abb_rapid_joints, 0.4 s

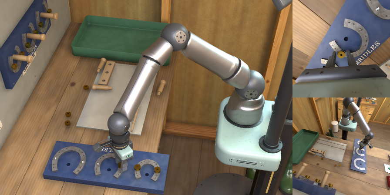R joints -7 48 44 95 -40 54 -157, 482 337 54, 0 0 -100, 68 -73 0, 34. Torso joints 523. Base. Camera 193 1322 1373, 14 -71 -69, -98 -19 0
MoveAbsJ [-7.3,48.2,44.0,94.7,-40.1,53.9,-156.6], vmax, fine, tool0;
g_MoveTo 33.7;
Set_torso [522.8];
Set_base [0.0,0.0,0.0];

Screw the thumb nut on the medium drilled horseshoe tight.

MoveAbsJ [-6.8,48.8,45.0,94.7,-41.1,54.2,-161.2], vmax, fine, tool0;
